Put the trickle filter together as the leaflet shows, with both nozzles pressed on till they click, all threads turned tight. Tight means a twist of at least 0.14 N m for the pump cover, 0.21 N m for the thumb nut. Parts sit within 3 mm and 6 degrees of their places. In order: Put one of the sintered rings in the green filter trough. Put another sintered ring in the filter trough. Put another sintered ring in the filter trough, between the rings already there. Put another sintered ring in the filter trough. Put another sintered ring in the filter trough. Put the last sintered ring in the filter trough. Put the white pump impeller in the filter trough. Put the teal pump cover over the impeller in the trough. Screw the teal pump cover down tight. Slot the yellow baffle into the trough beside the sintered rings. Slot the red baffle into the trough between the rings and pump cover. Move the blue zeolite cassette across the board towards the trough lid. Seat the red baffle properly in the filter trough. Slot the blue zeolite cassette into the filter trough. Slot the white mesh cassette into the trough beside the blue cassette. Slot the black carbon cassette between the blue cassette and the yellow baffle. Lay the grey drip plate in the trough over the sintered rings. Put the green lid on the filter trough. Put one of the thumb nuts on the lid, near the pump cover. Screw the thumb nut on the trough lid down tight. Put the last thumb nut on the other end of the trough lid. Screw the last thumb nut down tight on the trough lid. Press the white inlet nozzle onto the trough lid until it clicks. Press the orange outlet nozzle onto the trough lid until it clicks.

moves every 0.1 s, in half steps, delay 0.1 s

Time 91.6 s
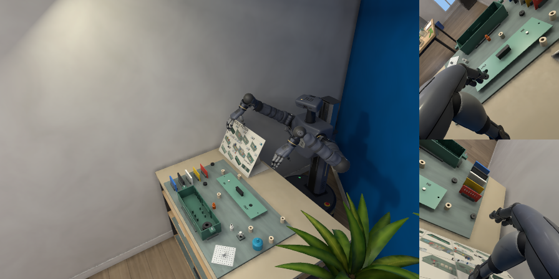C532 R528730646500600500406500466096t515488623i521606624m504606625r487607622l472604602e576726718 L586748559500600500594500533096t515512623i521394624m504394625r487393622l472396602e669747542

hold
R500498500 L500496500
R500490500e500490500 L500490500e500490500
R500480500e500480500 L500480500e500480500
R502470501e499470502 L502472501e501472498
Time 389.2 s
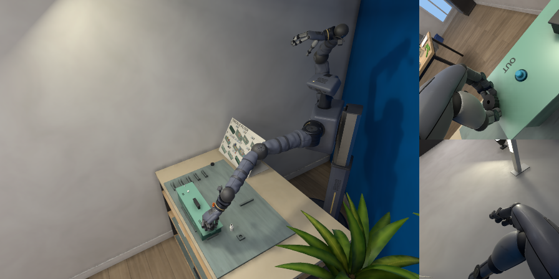C532 R623599628438573529422440484096t515488623i521606624m504606625r487607622l472604602e675628681 L476778472502599487599500514022t517474624i524437625m506436625r490459558l479459552e550708534

L504502498483570501500t500499500i500501500m500501500l500500501
L504502498490538501500t499501499i500498500m500498500r500501501
L502502497501496498500t498502499i500498500m500496500
L499504497511456497500i500498500m500496500
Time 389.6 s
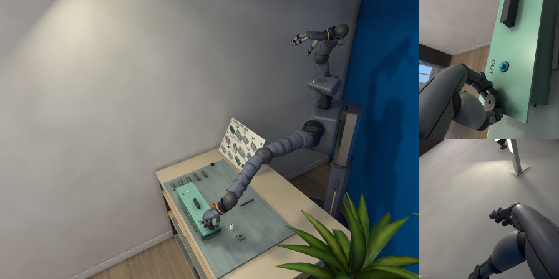C532 R624599628438573529422440484096t515488623i521606624m504606625r487607622l472604602e675628681 L476778472491597476594500465025t519476625i524436625m506436625r491459558l478459553e553708526

L498502496518424497500e481488540
L499502495522408499500t500501500i500498500
L499502495521406503500t499500500
L500500496519408507500
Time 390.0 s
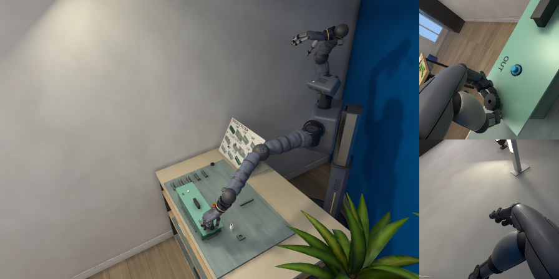C532 R623599628438573529422440484096t515488623i521606624m504606625r487607622l472604602e675628681 L476778471502599489598500521029t517477624i524434625m506432625r491460558l478459553e549708536

L501498498517410510500t500499500
L500498500516412512500t500499501i500499501m500499500r500500502l500501501e492524542
L503500499514412515500t499499501i500498501r500500503
L503500499512412519500m500499500l501502503
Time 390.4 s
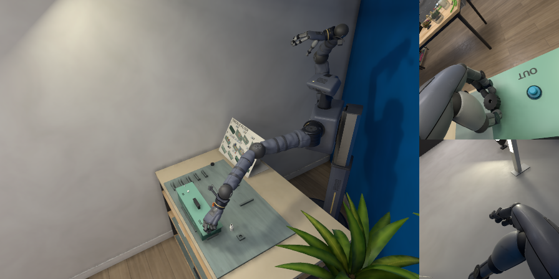C532 R623599628438573529422440484096t515488623i521606624m504606625r487607622l472604602e675628681 L476778471499600501571500571029t517477624i524433625m506432625r491460559l478459553e547711543

L504500500508412521500t499499500r500500502
L503500502506412522500r500500502l501501502
L502502504502420520500t499498500i500506500m500505500r499499505l500500504
L502502504500434516500
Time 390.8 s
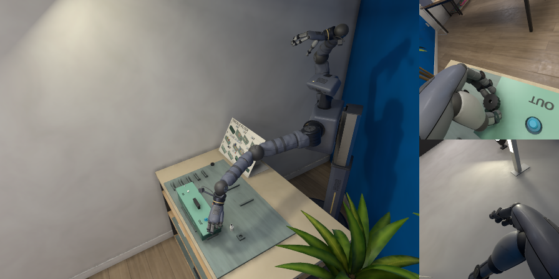C532 R623599628438573529422440484096t515488623i521606624m504606625r487607622l472604602e675628681 L476778471483598502514501599031t515477625i524431626m506431626r491460562l479461556e547720549

L502500501501462510500i500507500m500505500
L501500498502502501500t501497499i499502499m500502499e499492502
L498500499501538491500t502489497i499505498m500505497r500500499l500500499e494482510
L496500500500566484500t502480494i498508497m500508496r500500497l501500497
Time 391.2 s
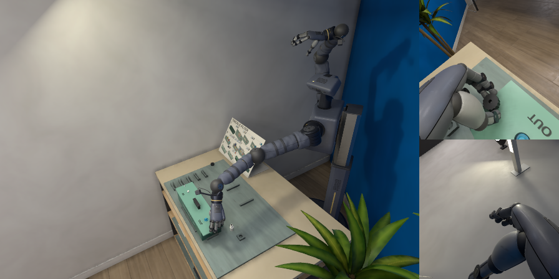C532 R623599628438573529422440484096t515488623i521606624m504606625r487607622l472604602e675628681 L476778471477597497492501600024t515475625i524437626m506435625r490459566l479461560e547722549

L497498498498580480500t501477493i498511496m500509496
L497498498493586480500i498511497m500510497r500500497l501499497
L497498498491588481500t501479494r500500497e500456472
L497498501487588483500l500500498
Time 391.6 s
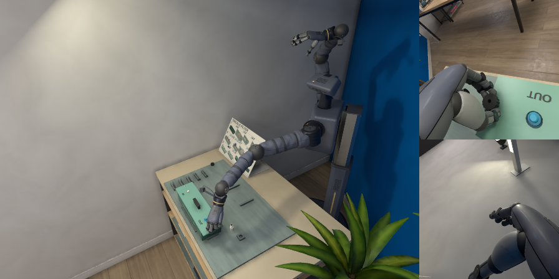C532 R623599628438573529422440484096t515488623i521606624m504606625r487607622l472604602e675628681 L476778471490599504541500591022t515473624i524437625m506436625r490460563l479461557e547717548

L499500502486588485500i499510497r500500497l500500498
L499500502482588487500e509468457
L501500503479590488500r500499497l500499498
L501500503477594491500
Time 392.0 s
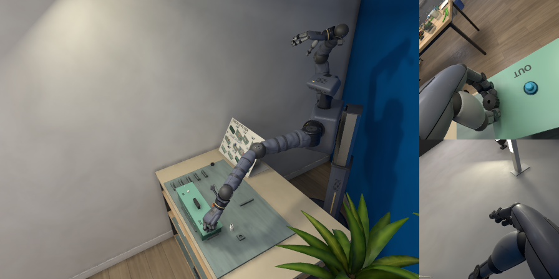C532 R623599628438573529422440484096t515488623i521606624m504606625r487607622l472604602e675628681 L476778472502600494591501542022t515474624i524438625m506436626r490460559l479460554e549708537

L503500502477598496500
L506502501478594498500t500485496i499506498m500506497l500500499e522502443
L504502500483576501500t499496499i500501499m500501499l500500501
L505502499487552502500t499501500i500499500m500498500r500500501l500500501
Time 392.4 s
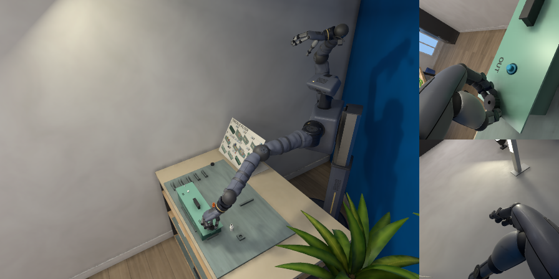C532 R623599628438573529422440484096t515488623i521606624m504606625r487607622l472604602e675628681 L476778472495597478597500476022t517474624i524437625m506437626r490459558l478459552e553708527

L504502498493526500500t498502499i500498500m500497500
Lt498503499i500497500m500496500
Lt498502500m500496500
hold
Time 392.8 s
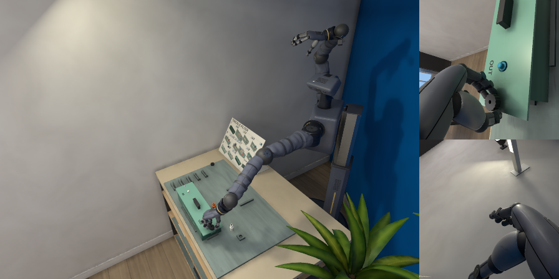C532 R623599628438573529422440484096t515488623i521606624m504606625r487607622l472604602e675628681 L476778472489596476592500460028t516477624i525435625m506434625r490459559l478459553e554709525

L500504500501494498500t500499500i500498501m500499500
L498504499505478499500i500498501
L499504497511456497500t500499500
L498504496516428496500e480486542
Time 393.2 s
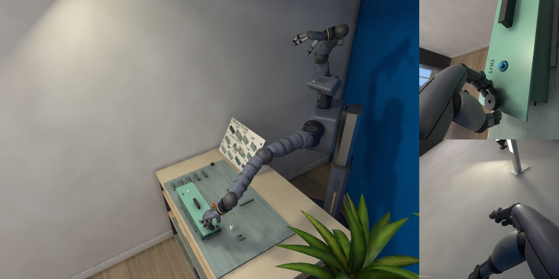C532 R624599628438573529422440484096t515488623i521606624m504606625r487607622l472604602e675628681 L476778471492597477594500467030t515477624i525434625m506431626r490459559l478459553e553708526

L496504495520408498500i500498500
L497504494522404502500
L499502495520406505500i500498501
L500500496517408510500
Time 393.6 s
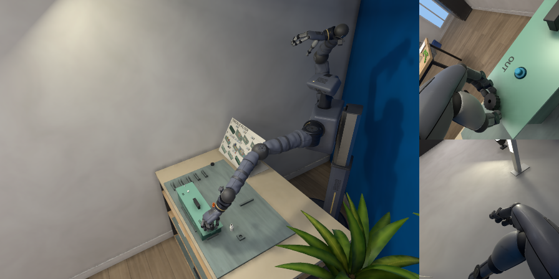C532 R623599628438573529422440484096t515488623i521606624m504606625r487607622l472604602e675628681 L476778471503600493594500533030t515477624i525433625m506431626r490459559l478459553e549708538

L501500498516412512500e489522542
L503500499514412515500
L503500499511412516500
L503502502509412519500i500499499m500499500
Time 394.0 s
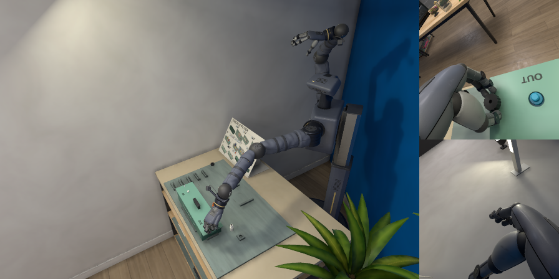C532 R623599628438573529422440484096t515488623i521606624m504606625r487607622l472604602e675628681 L476778471496600503561500579031t515477624i525431626m506431626r490459559l478459553e547712544

L503502502506412522500t500499500r500500502l501501502
L503500502504416521500t500495500i499507500m500506500r500501507l501502506
L503500502501430517500t500495500i499505500m500506500
L502500501498454511500t500500501i499506500m500506500
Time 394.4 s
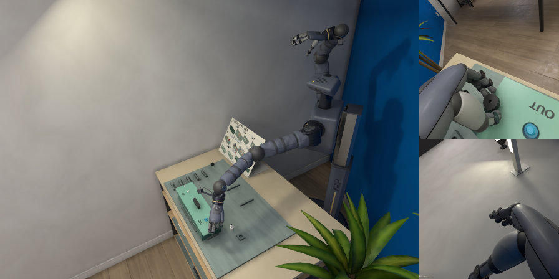C532 R623599628438573529422440484096t515488623i521606624m504606625r487607622l472604602e675628681 L476778471479598499496500600027t515476624i524434626m506434626r490460563l479461557e548723548

L500502500499494502500t501498499i500502499m500501499e498496499
L498502499501530494500t502489498i499506499m500505498r500500499l500499499
L497502498502562485500t503480495i499508498m499508497r500500497l501500498
L495500497498580480500t502477493i498511496m499510496l501500497
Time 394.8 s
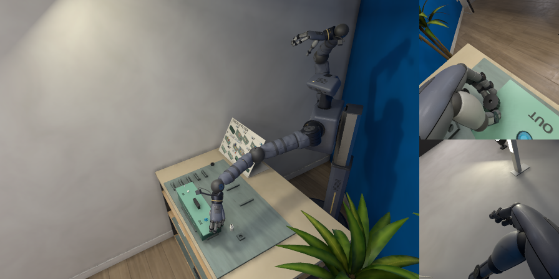C532 R623599628438573529422440484096t515488623i521606624m504606625r487607622l472604602e675628681 L476778471478598498494501600025t515475624i524436626m506435625r490460565l479461559e547722548

L497500498495586481500r500500497l501500497
L496500500492586482500t501477493i498512496m500510496r500500497e500454477
L496500500488588481500t500478493r500500497l500500498
L497500501484588484500r500500497l500500498
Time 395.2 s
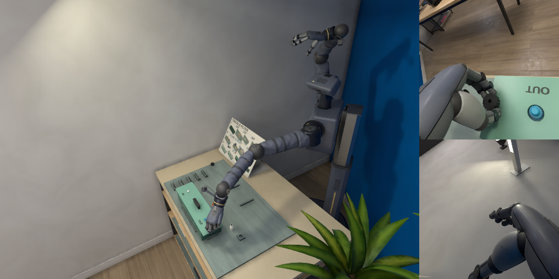C532 R623599628438573529422440484096t515488623i521606624m504606625r487607622l472604602e675628681 L476778471493600504551500586022t516473624i523437625m506437625r490460562l479461556e547714546

L499500502482590487500
L501500503481590489500t499478493r500499497l500499498e511470453
L501500503479592492500
L503502502477596496500
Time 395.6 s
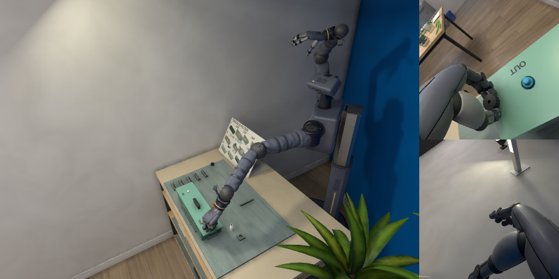C532 R623599628438573529422440484096t515488623i521606624m504606625r487607622l472604602e675628681 L476778472503600491596500529022t516474624i524437625m506437625r490460558l479460553e549706535

L505502503478596498500t499483495i499508498m500507497l500499499
L504502500481580500500t499494499i500503499m500502499l501500500
L505504499487554502500t500501500i500499500m500499500r500500501l500501501
L504504498497512498500t499502500i500498500m500497500l500501501
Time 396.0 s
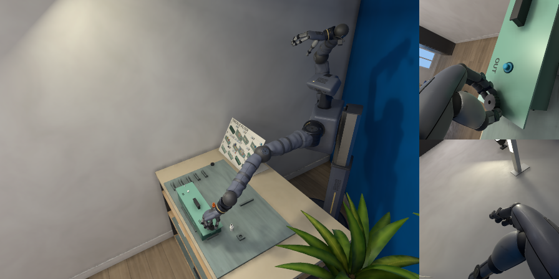C532 R623599628438573529422440484096t515488623i521606624m504606625r487607622l472604602e675628681 L476778472493597478596501474023t517474625i523437625m506437625r490459557l479459552e553708527

Re501500498 L501504498505472496500t498503500i500497500m500496500e494490515
L499504497515436495500i500497500m500497500
L499504495520412498500m500498500
L499502495521406501500t500500499
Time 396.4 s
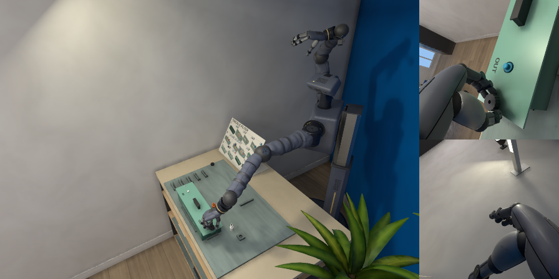C532 R623599628438573529422440484096t515488623i521606624m504606625r487607622l472604602e675628681 L476778471499599483600500496029t516478625i524433625m506433626r490459558l478460553e550706532

L499502495520406505500e481512547
L500500496518410508500i500498500
L502500497516412512500
L503500499515412514500t500500501m500498500r500500501l500500501
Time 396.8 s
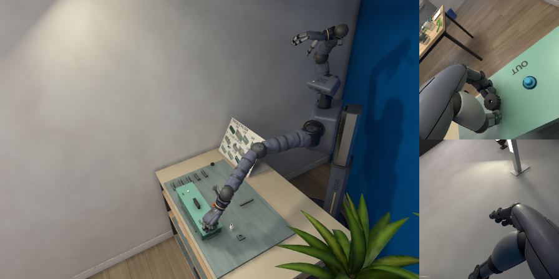C532 R623599628438573529422440484096t515488623i521606624m504606625r487607622l472604602e675628681 L476778471502600497585500553030t516477624i524432625m506432626r490459558l478460553e548708540

L502500501513412517500t499499501r500500503l501501502
L503500502509412519500r500500504l501502503
L503500502507412520500l500500504
L503500502504414521500t500496500i500502501m500504500r500500505l500499505
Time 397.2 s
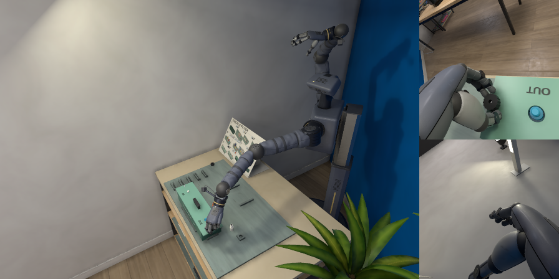C532 R623599628438573529422440484096t515488623i521606624m504606625r487607622l472604602e675628681 L476778471489599504536501593031t515477625i524431625m506431626r491459561l479462555e547717548

L503502502500426519500t500494500i500504501m500506500
L503502502501446514500t500499500i500505500
L500502500501486505500i500507500m500506500
L498502496501524494500i500505499m500501499
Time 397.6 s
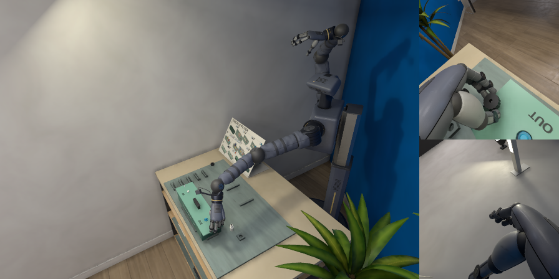C532 R624599628438573529422440484096t515488623i521606624m504606625r487607622l472604602e675628681 L476778471476597496485501599025t514475625i524434626m506434626r491459566l479461560e548723548

L497502498501556487500t502489498m500503498l500500499
L494500499500578481500t501479495i499505498m500506497r499500497l500500497
L495500501496586479500t501473492i498509497m500509496l501500497e495462492
L496500500492588482500t501476492m500510496r500500497
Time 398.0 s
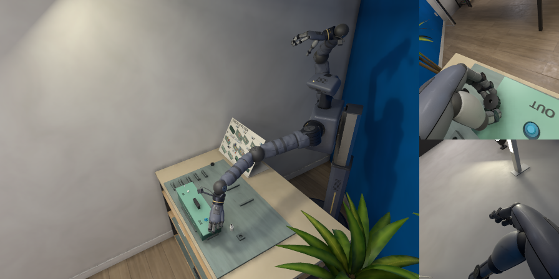C532 R623599628438573529422440484096t515488623i521606624m504606625r487607622l472604602e675628681 L476778471484599503519500598023t515474625i524436626m506436625r490459565l479461559e547721548

L496500500490588482500i498511497m500511496r500500497l501499498
L497500501484588484500l501500498
L497500501483588485500r500500497l500500498e508472463
L499500502481592489500r500500497l500500498
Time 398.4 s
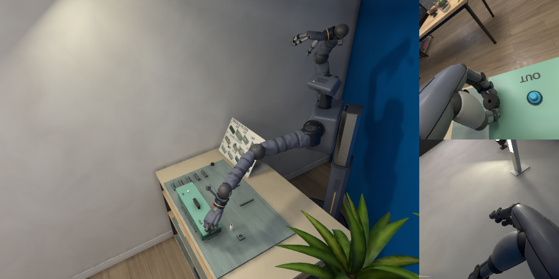C532 R623599628438573529422440484096t515488623i521606624m504606625r487607622l472604602e675628681 L476778471501600499579500561022t515473624i524437626m506436626r490460561l479460555e548712541

L501500503479596492500
L502502504477598496500t501476493r500499497l500499498e517488452
L505502503476598497500t500481494i499508497m500508496r500499498
L503504502479582499500t499492498i500503499m500503499r499500500l501500500
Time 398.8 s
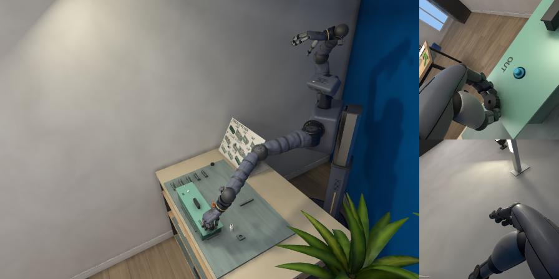C532 R623599628438573529422440484096t515488623i521606624m504606625r487607622l472604602e675628681 L476778471500599485600501506022t516474625i523437626m506437626r490459558l479460553e550709534

L504504500486560501500t499500500i500499500m500499500r500501502l500501501
L504504500493532500500t499501500i500498501m500497500
L503504499497512498500t498502500i500497501m500496500
Lt499503499i500496500m500496499
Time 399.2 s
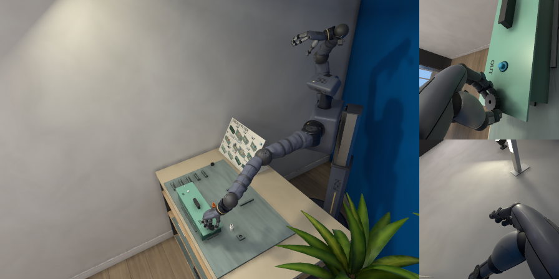C532 R623599628438573529422440484096t515488623i521606624m504606625r487607622l472604602e675628681 L476778472490597477592501462026t516476625i523435625m506435626r490460559l478460553e553711526

Lm500497500
Lt500501500i500496500
L501504498504484498500
L499506497506462497500i500496501
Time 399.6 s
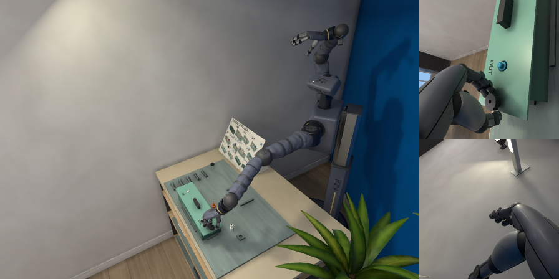C532 R623599628438573529422440484096t515488623i521606624m504606625r487607622l472604602e675628681 L476778471490597476592500462032t515478624i523433625m506431626r490460559l478460553e553711526

L497506498514436496500e482490543
L498504496519414495500
L499504495522404499500i501497501
L500504493520404505500e483506548
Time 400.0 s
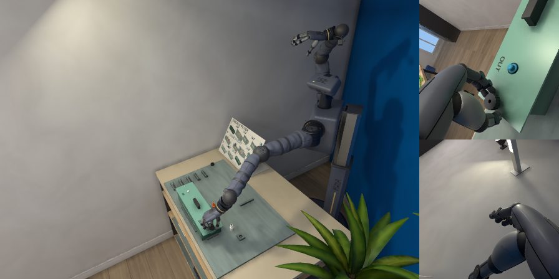C532 R624599628438573529422440484096t515488623i521606624m504606625r487607622l472604602e675628681 L476778471500599485600500502032t515478625i523431625m506431626r490460559l478460553e550710533

L501504494518406508500
L503502495517410510500i500498500
L502502497513412513500
L503502499511412516500
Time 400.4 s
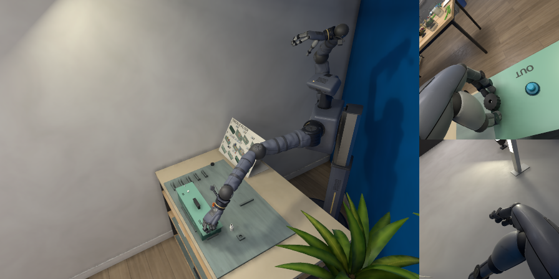C532 R623599628438573529422440484096t515488623i521606624m504606625r487607622l472604602e675628681 L476778471498600502571500570033t515478625i524429626m506431626r490460559l478460553e547714544

L503502502510412518500t500499500i500501500m500499500l501500501
L503502502507412520500
L503502502502412520500t500496500i500504500m500504500r500500507l501501506
L503502502501426517500t500494500i500507500m500506500e506522494
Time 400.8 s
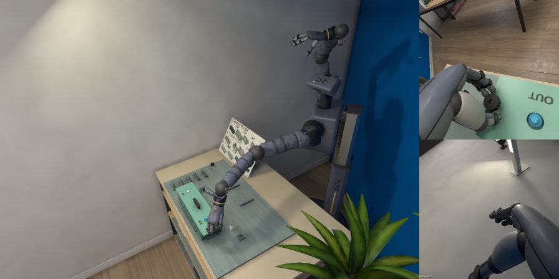C532 R623599628438573529422440484096t515488623i521606624m504606625r487607622l472604602e675628681 L476778471485599503523500597032t515477625i524430626m507430626r490460559l479460554e547721549

L501504503499446513500m500506500l500500504
L500504500500482504500t502500500i500507500m500506500
L497504498500520496500t503496499i499503499m500503499
L495504497501554487500t503487497i499506498m499506497r500500498l500500499e496480511
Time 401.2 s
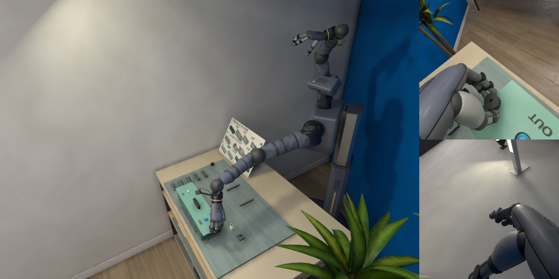C532 R624599628438573529422440484096t515488623i521606624m504606625r487607622l472604602e675628681 L477778471477597495485501599024t513475625i524435626m507436626r490460566l479461559e548724548

L494502499500576481500t503478494i498508497m499507496r500500497l500500497
L494502499496586479500t501475492i499511496m500508496l501500497
L494502499492588482500t501477493m500509496r500500497
L496500500490586482500r500500497l501499498
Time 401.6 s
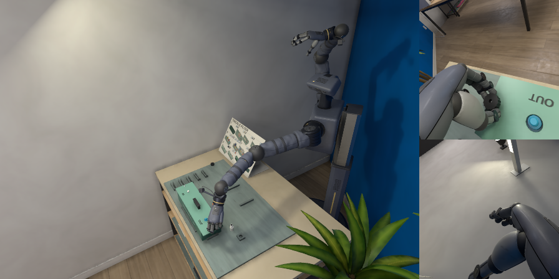C532 R623599628438573529422440484096t515488623i521606624m504606625r487607622l472604602e675628681 L476778471491600504541500591021t515473624i524437625m506437625r490460563l479461557e547717547

L497500501487588483500t501478493r500500497l501500498e505460468
L496502502485588486500t501477493r500500497l500500498
L498502503481590489500t501478493r500500497l500500498
L501502503480592491500
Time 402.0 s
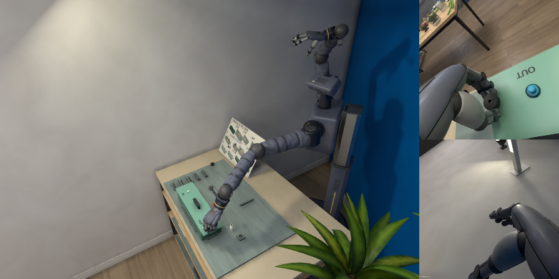C532 R623599628438573529422440484096t515488623i521606624m504606625r487607622l472604602e675628681 L476778471502600496587500549021t514473624i525437625m506437625r491460560l479461554e548710539

L502502504478596494500r500499498l500499498e514488448
L504504505476598497500t500480494i498509498
L505504503479584499500t500490498i499504499m500504499l500500499
L506504501484562500500t499500500i501500500m500499500r500501501l500501501
